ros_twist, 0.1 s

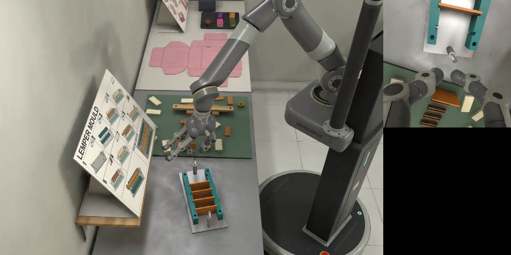R 304 508 127, 4 9 -99, 47 88 10, 10, tips 0 -18 176, 30 123 158, 0 16 178, -30 121 160. Base. Camera -472 1307 1269, 52 -52 -68, -72 -70 -2

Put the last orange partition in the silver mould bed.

twist: {linear: {x: 0.086, y: -0.043, z: 0.000}, angular: {x: -0.02, y: 0.05, z: -1.90}}
gripper: {position: 0.010}
thumb: {thumb_x: 0.000, thumb_y: 0.000, thumb_z: 0.000}
index: {index_x: 0.000, index_y: 0.000, index_z: 0.000}
middle: {middle_x: 0.000, middle_y: 0.000, middle_z: 0.000}
ring: {ring_x: 0.000, ring_y: 0.000, ring_z: 0.000}
cmd_vel: {linear: {x: 0.000, y: 0.000}, angular: {z: 0.00}}
